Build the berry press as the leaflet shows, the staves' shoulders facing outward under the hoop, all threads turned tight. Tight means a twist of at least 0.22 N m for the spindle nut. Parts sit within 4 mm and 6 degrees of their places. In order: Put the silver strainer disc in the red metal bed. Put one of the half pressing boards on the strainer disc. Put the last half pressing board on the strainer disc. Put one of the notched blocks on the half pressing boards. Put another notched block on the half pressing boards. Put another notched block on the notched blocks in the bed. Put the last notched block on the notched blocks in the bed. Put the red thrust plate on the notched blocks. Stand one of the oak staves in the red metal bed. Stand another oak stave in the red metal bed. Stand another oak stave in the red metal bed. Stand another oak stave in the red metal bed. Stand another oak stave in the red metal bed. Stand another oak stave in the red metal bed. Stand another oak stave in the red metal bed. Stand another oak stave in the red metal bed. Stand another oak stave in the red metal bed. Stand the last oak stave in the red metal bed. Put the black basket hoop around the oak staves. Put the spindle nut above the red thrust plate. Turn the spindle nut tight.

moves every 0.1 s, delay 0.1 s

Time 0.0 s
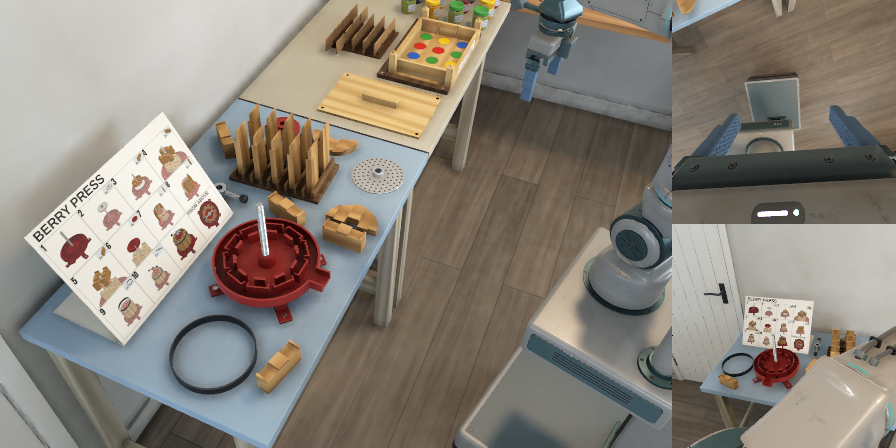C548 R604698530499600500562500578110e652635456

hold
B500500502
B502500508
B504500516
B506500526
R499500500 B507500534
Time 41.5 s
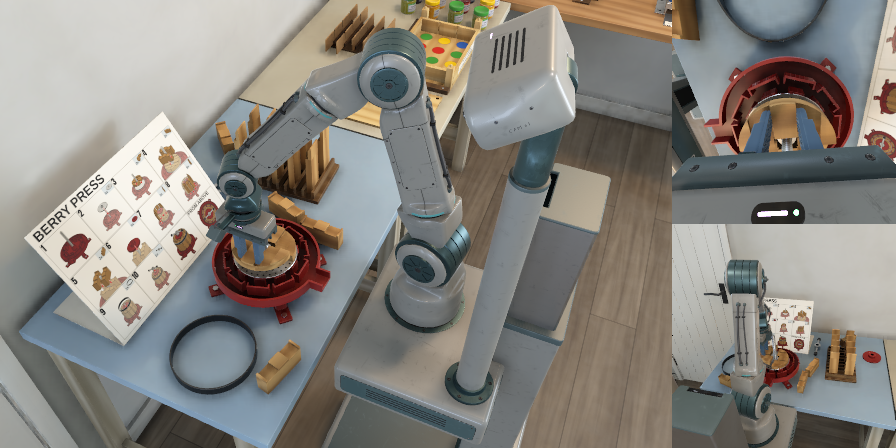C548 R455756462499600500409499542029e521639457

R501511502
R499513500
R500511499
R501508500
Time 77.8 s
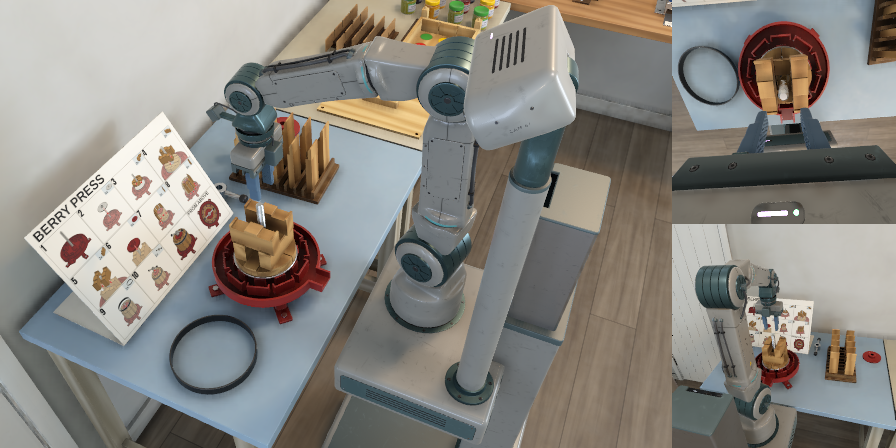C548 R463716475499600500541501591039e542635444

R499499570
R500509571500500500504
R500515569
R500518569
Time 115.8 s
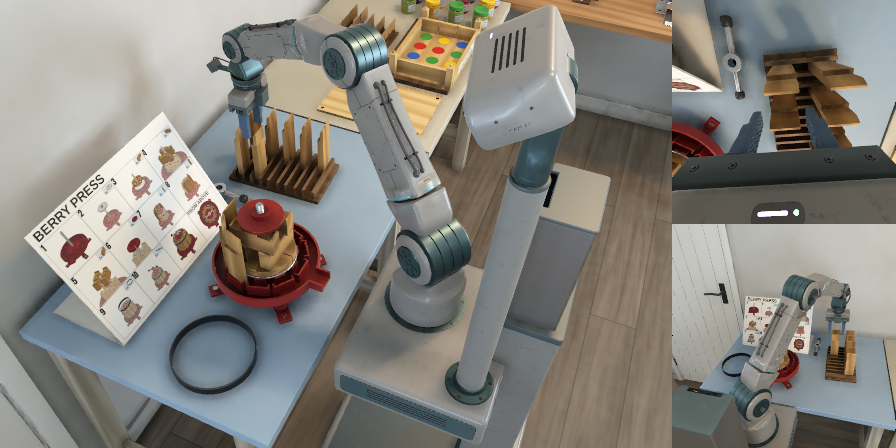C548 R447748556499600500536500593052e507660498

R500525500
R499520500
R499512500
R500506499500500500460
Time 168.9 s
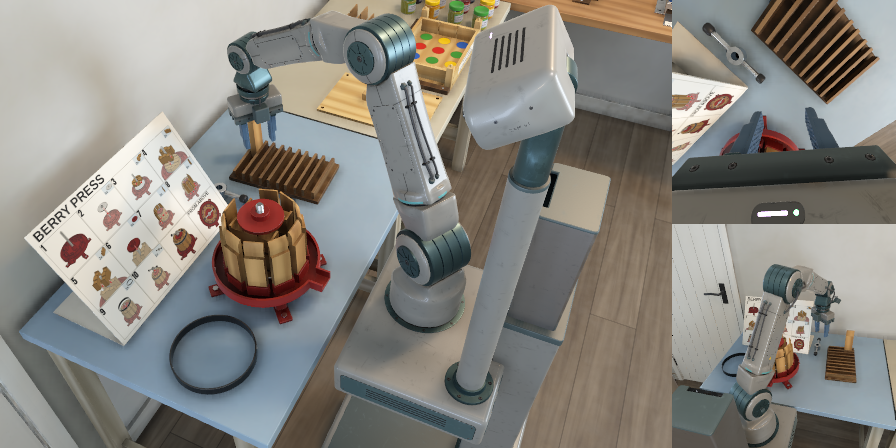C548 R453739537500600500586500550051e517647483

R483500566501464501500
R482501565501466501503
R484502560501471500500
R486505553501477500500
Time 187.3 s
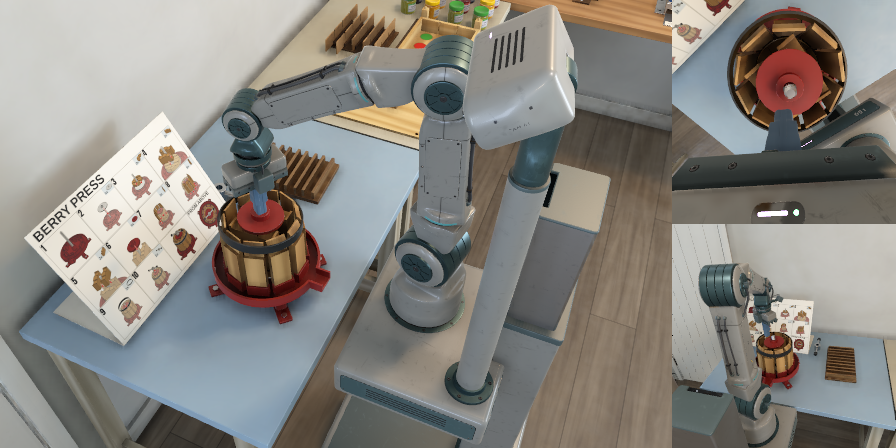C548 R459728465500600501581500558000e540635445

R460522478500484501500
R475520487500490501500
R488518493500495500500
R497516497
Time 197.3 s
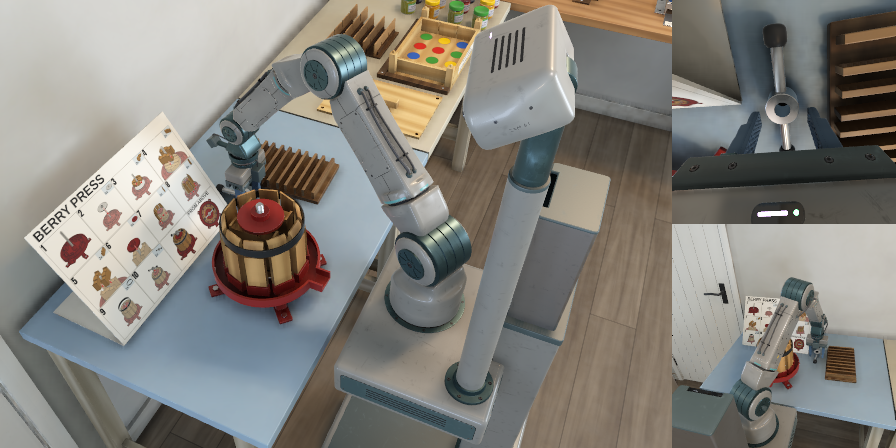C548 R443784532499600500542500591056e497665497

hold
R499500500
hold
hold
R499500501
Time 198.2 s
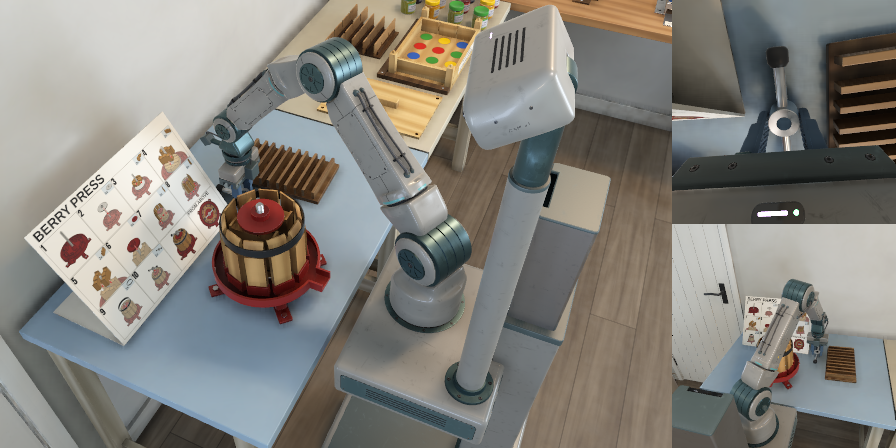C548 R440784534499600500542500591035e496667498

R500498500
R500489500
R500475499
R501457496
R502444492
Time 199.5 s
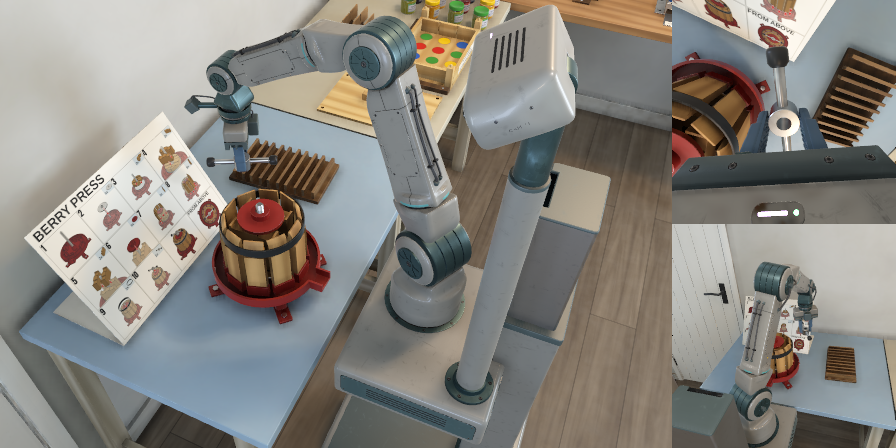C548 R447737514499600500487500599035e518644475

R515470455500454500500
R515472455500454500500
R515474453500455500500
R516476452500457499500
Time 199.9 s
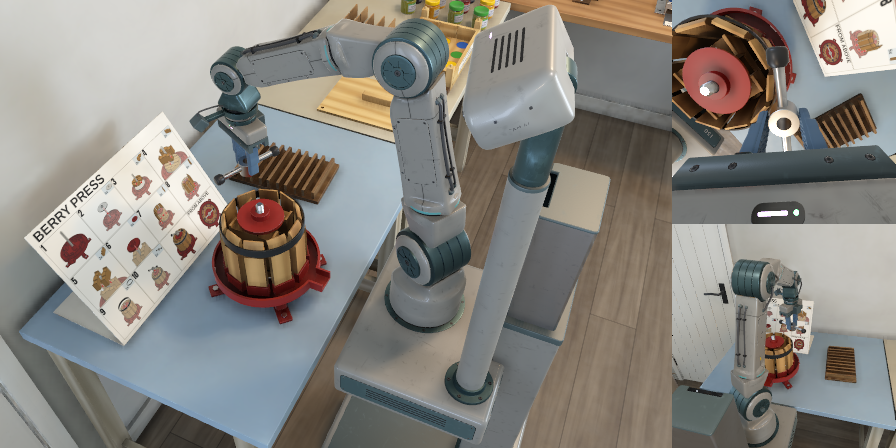C548 R453725496499600500430499571035e529638460

R515483454500463499500
R513491460500470500500
R508503474499479500500
R504510486499487500500
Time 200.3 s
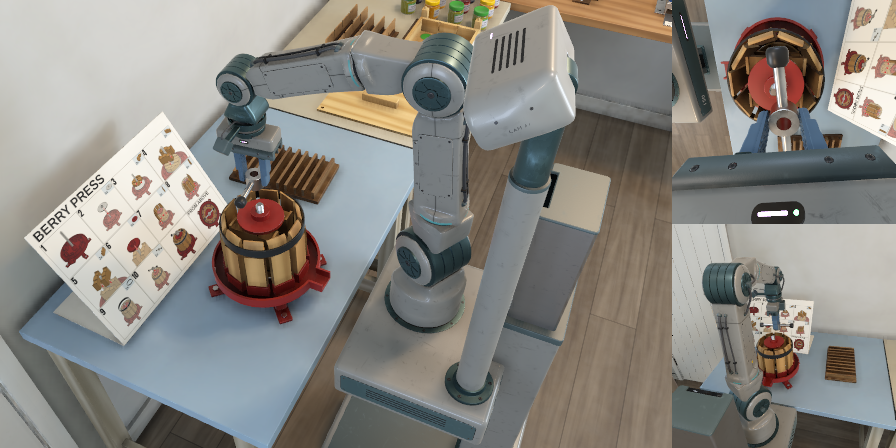C548 R459718477499600501403499526035e538636446

R501509496
hold
hold
hold
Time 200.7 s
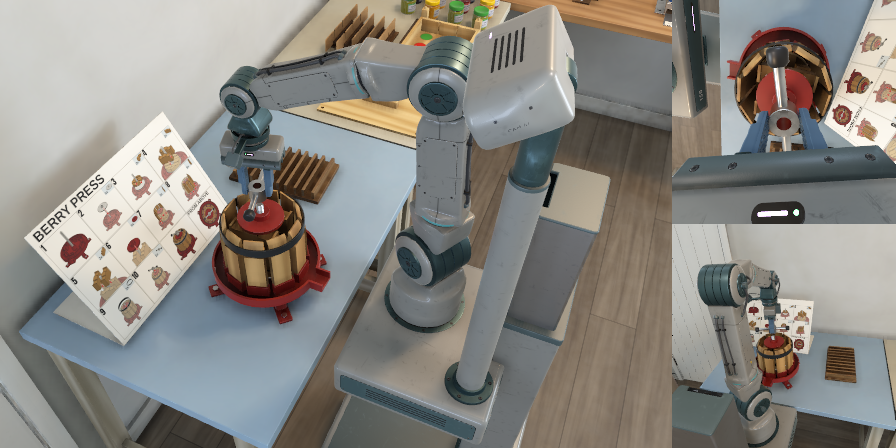C548 R460721474499600500401499514035e539635445

R500505500
R500510500
R500512500
R500509500
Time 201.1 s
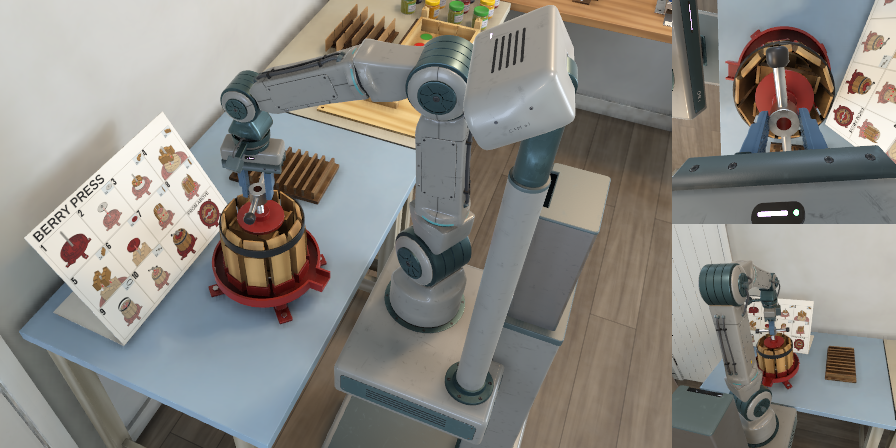C548 R460724474499600500401499515035e539635445

R500506500
R500504500
R500503500
R500502500501504500500
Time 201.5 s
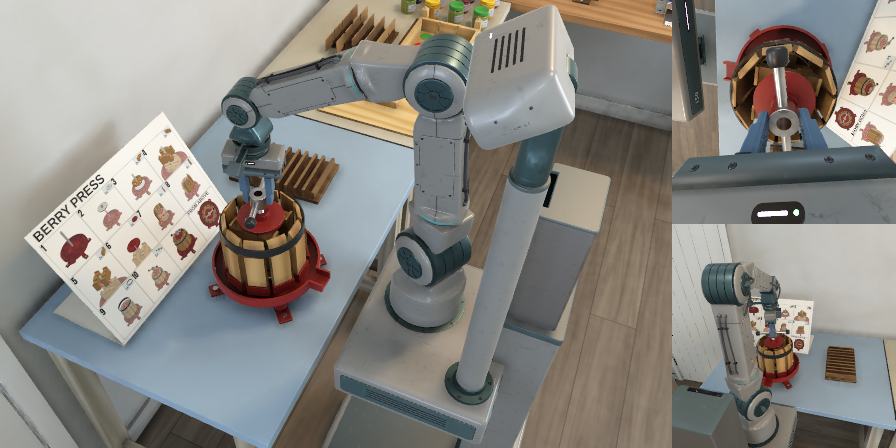C548 R460726474499600500401499515035e538636447

R500501500501523500500
R500501500500544500500
R500501500500557500500
R500501500500559500500
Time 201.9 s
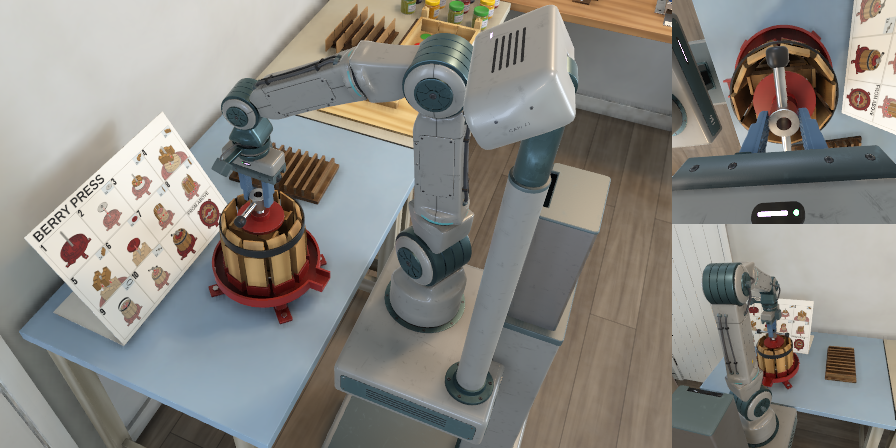C548 R460727474499600500415499553035e538636447

R500501500500559500500
R500501500500559500500
R500501500500560500500
R500501500500560500500
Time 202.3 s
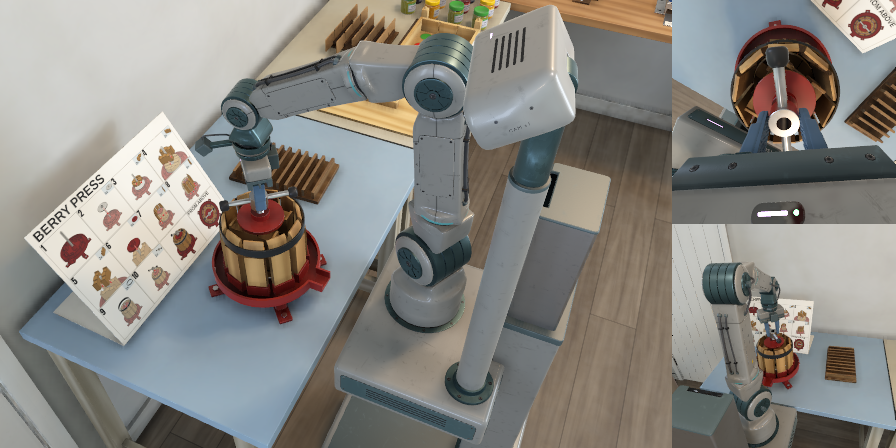C548 R460727474499600500482500598035e538636447

R500501500500559500500
R500501500500559500500
R500501500500559500500
R500501500500556500500
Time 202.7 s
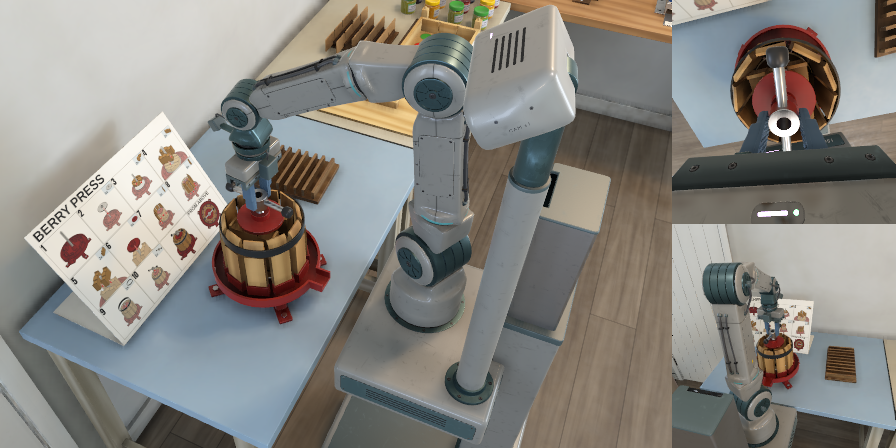C548 R460727474500600500562500579035e537636447

R500501500500536501500
R500500500500515501500
hold
hold
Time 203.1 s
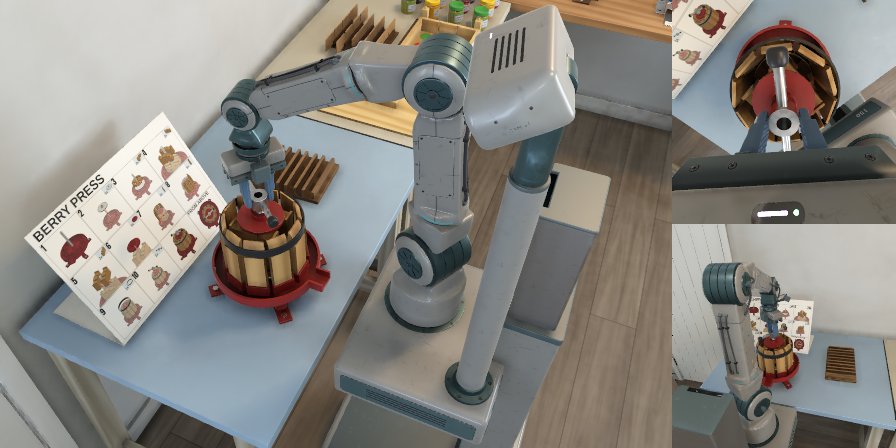C548 R460727474499600500589500546035e538636447

R500501500500500500510
hold
hold
hold
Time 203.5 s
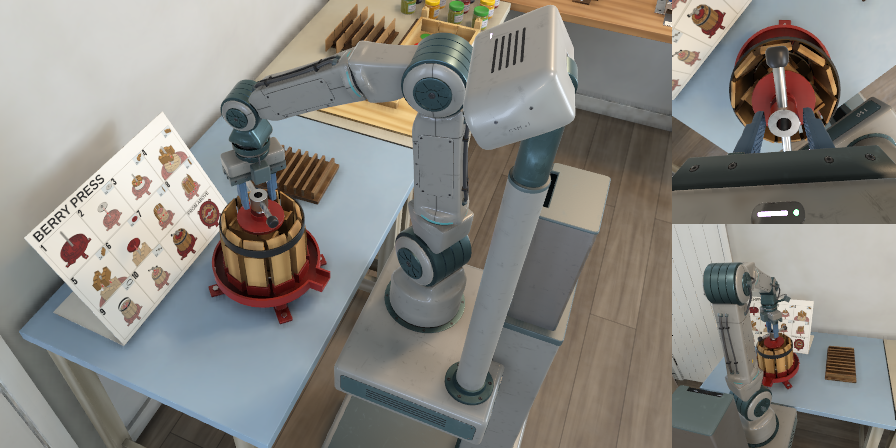C548 R460727474500600500589500546045e537636447

R500498500
R500489500
R499480499500500500460
R493481496500500500460
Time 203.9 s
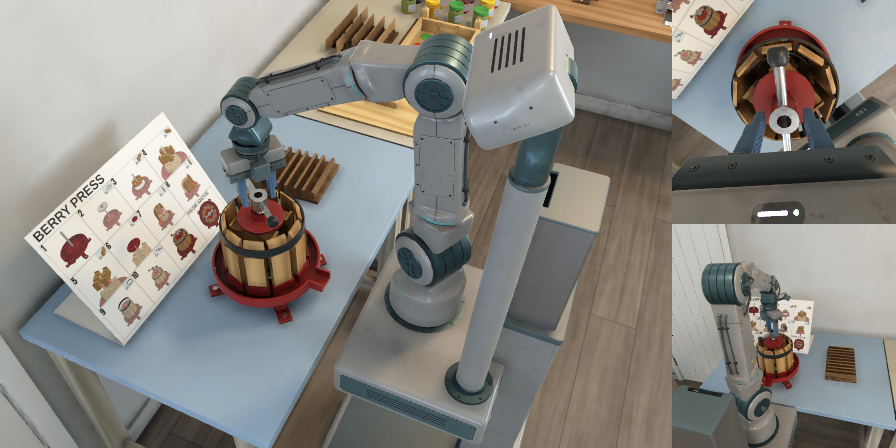C548 R460725474499600500589500546045e538636447

R484487492500500500464
R474489487
R471499485
R480514496
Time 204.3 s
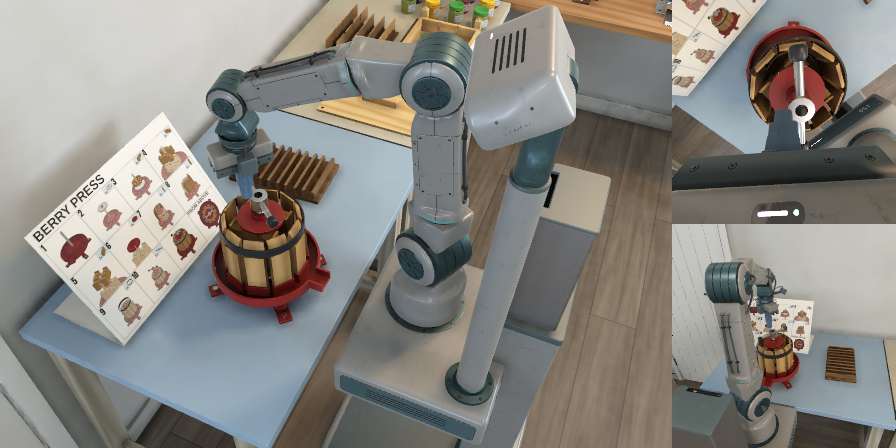C548 R454720470500600501589500546000e536636448

R488520508
R496519520
R504513531
R520506535
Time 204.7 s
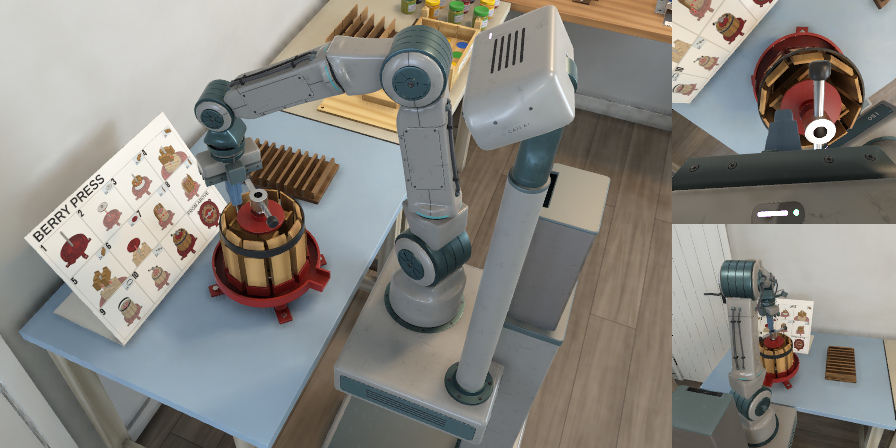C548 R449727475500600500589500546000e530637455

R534502530
R545500512
R548500495
R536500471
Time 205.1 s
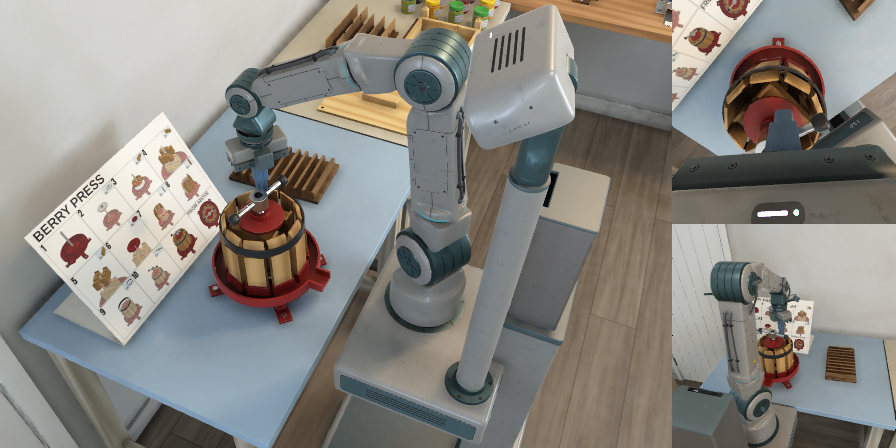C548 R463728484499600500589500546000e535636451

R519501457500500500500
R497501453
R477500460
R459501477
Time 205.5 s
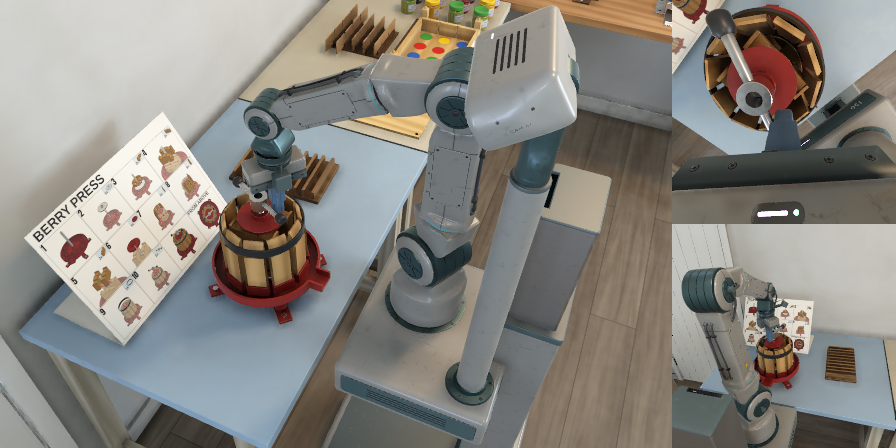C548 R469729468499600501589501546000e545636438

R452501496
R458501520
R470501537
R493500546
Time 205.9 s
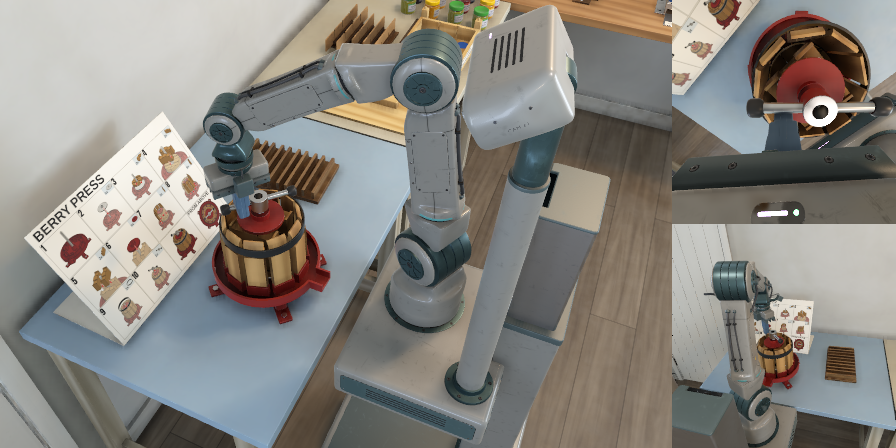C548 R452729468500600500589500546000e533636451

R513501545
R534500532
R545500514
R546500491
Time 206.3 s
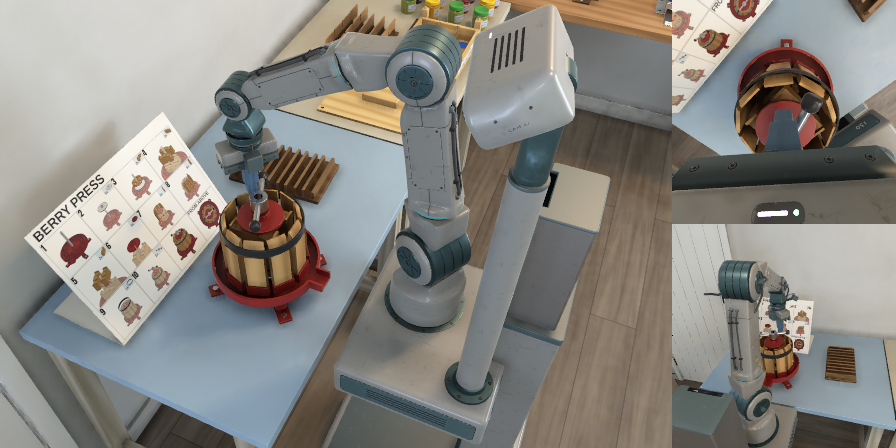C548 R458729484499600500589501546000e532637455

R538501472
R518501457e520501463
R498501453e509501478
R475501461
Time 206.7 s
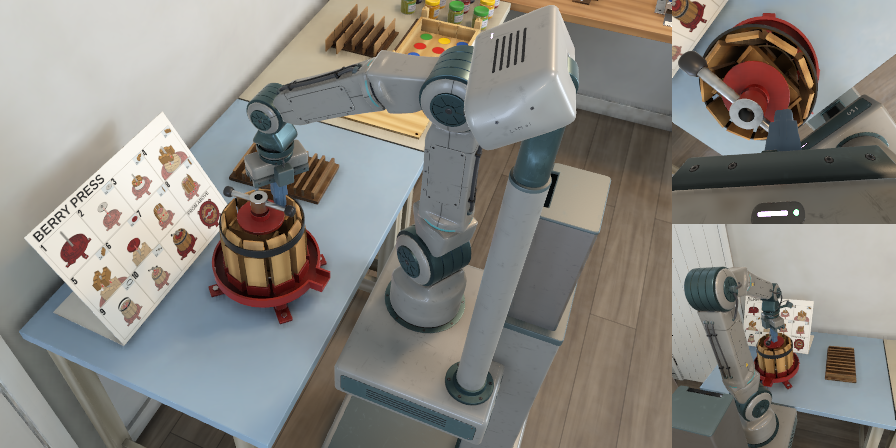C548 R470730472499600501589501546000e543636439

R460501476
R453500498
R456500519
R471501537
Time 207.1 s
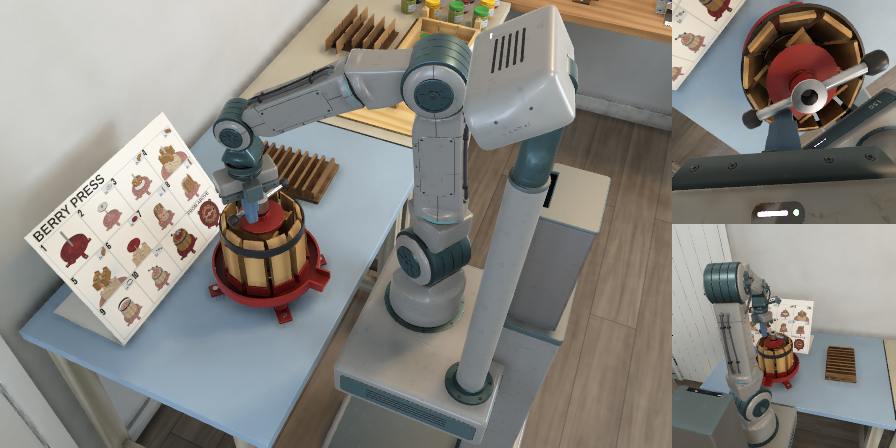C548 R455730465500600501589500546000e536636447

R491501547
R516501544
R534500534
R545500512
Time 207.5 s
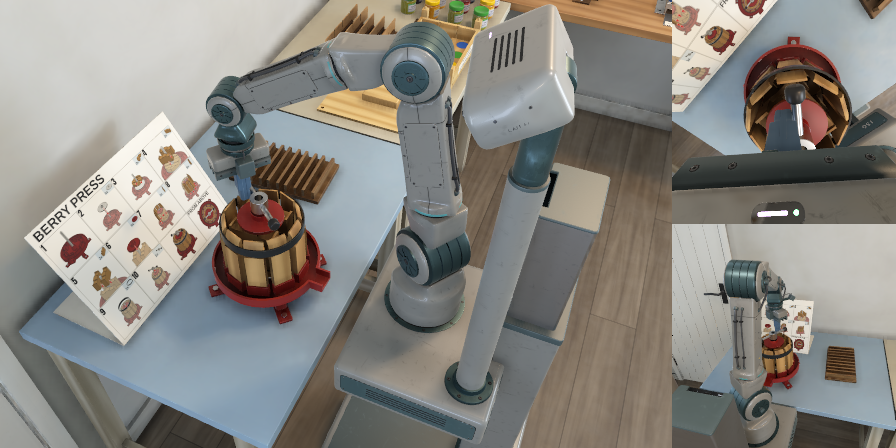C548 R454730482499600500589501546000e530637458

R546500492
R536501470
R520501457
R496501453
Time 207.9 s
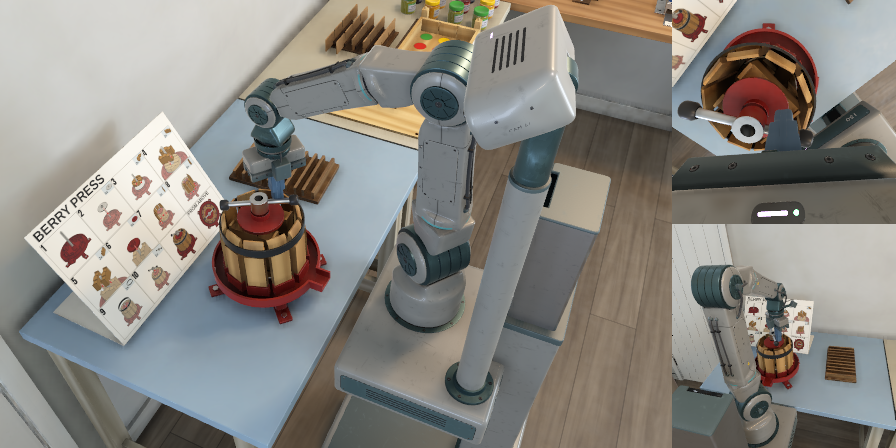C548 R470731477499600500589501546000e541635442

R475501460
R459501478
R453501497
R458500520
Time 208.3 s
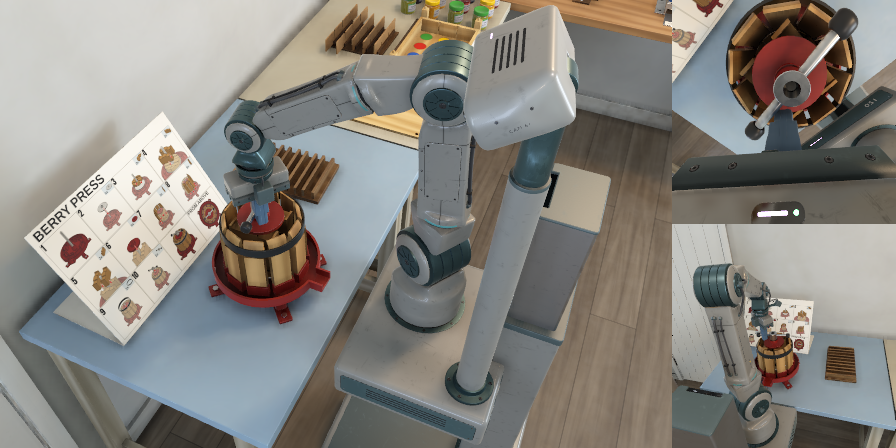C548 R460731464500600501589500546000e539635442

R470501537
R493501546
R514501546
R535500532
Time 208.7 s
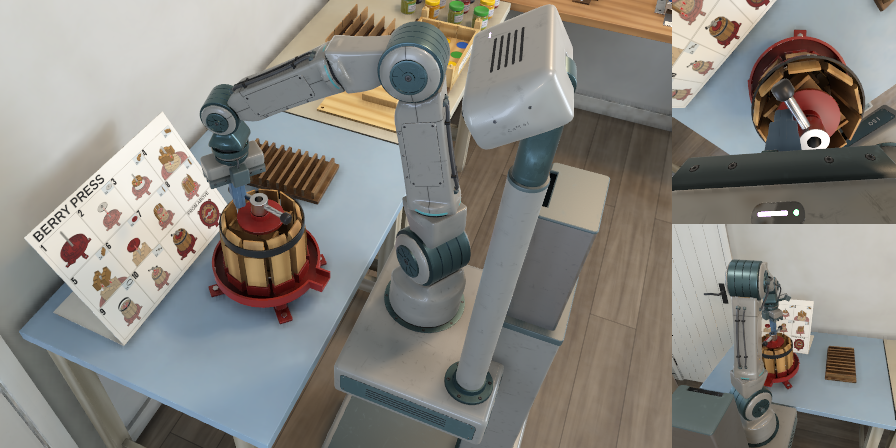C548 R451731478500600500589500546000e529637458

R545500514
R546500490
R537500471e523499446
R520501460
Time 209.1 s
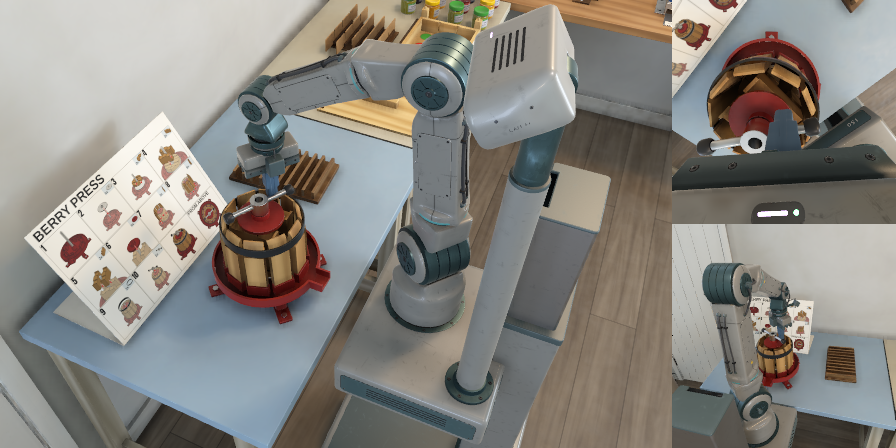C548 R468731481499600500589501546000e538636447

R503501459
R489501468
R484500478
R488500489
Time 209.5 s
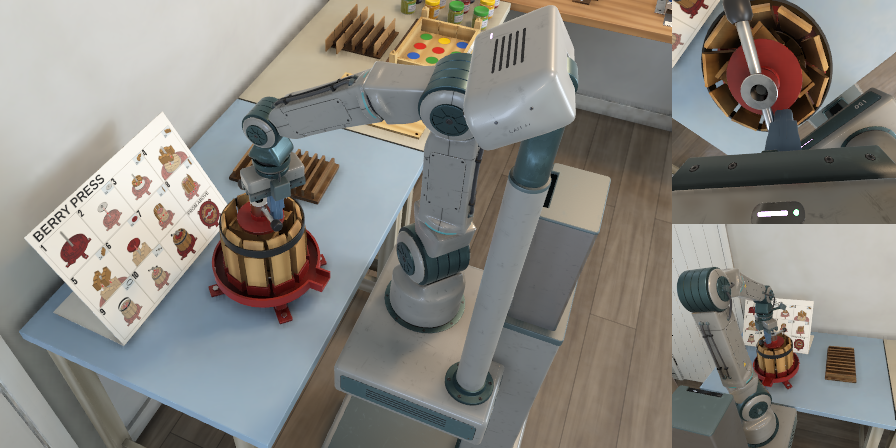C548 R468732467499600501589500546000e543636435

R494500496
hold
hold
R500500500
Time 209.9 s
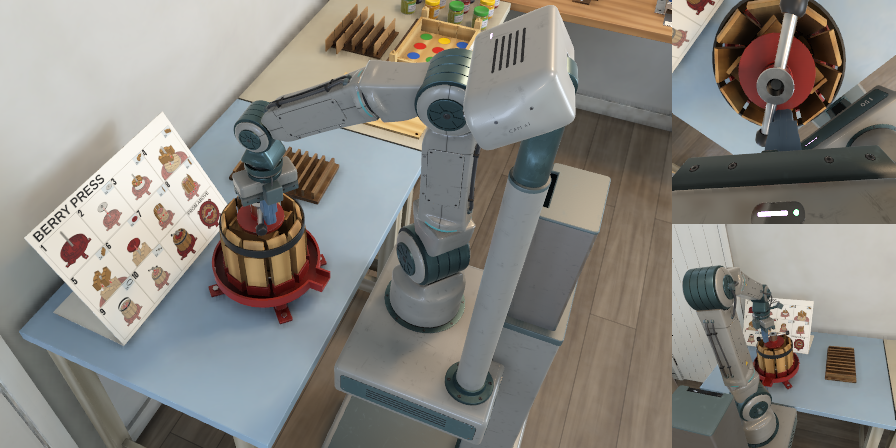C548 R466732465499600500589500546000e541636437

hold
R497500499
R490500496
R485500495
R484500496
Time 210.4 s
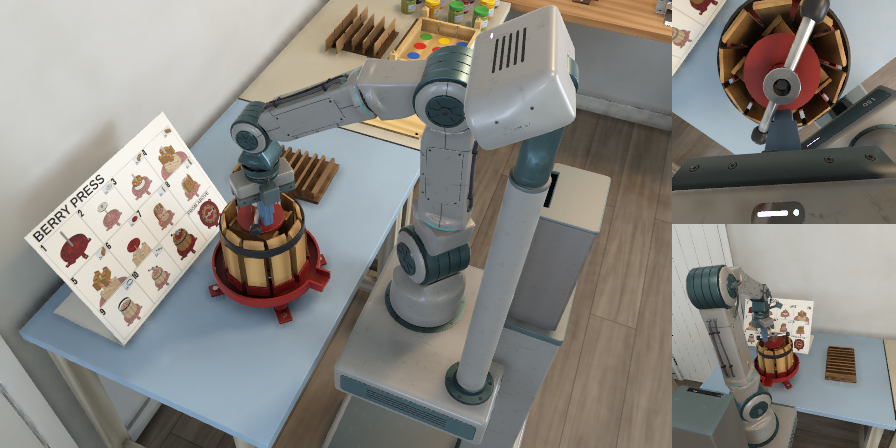C548 R464732464499600500589500546000e540636439

R487500499
R489500500
R491500500
hold
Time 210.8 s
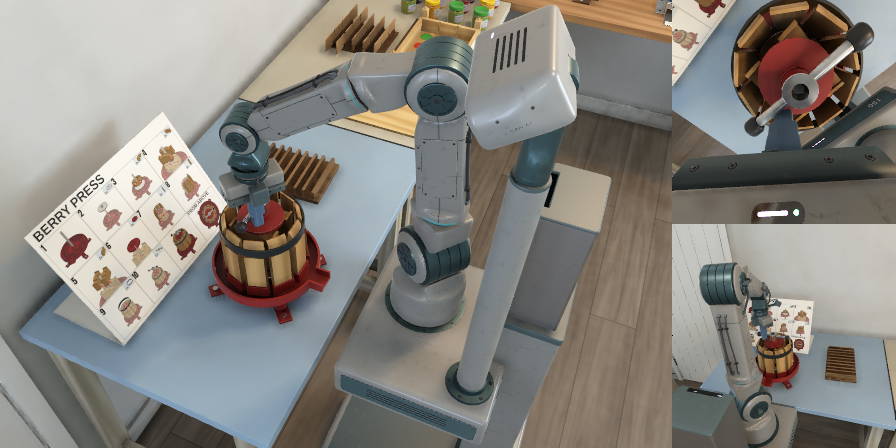C548 R460732464500600500589500545000e537636445

hold
R495500498
hold
R498499498
R504497498
R506492498
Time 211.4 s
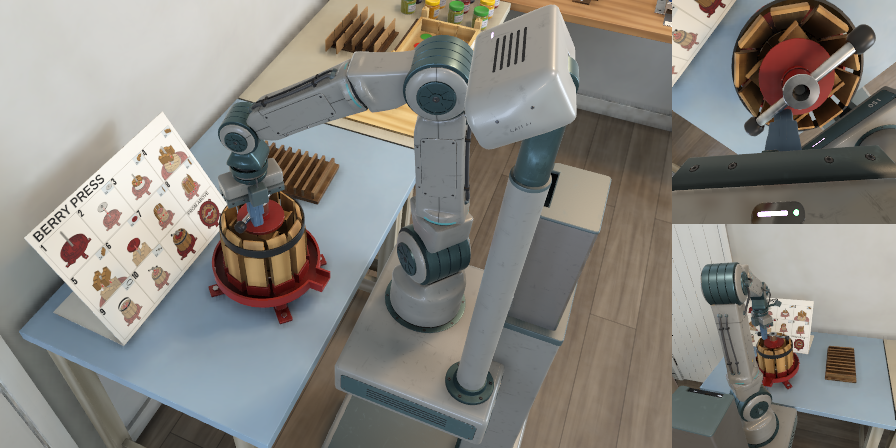C548 R460732464500600500589500545000e537636445

R505484499
R502474501500501500528
R500463501
R500459500500500500540
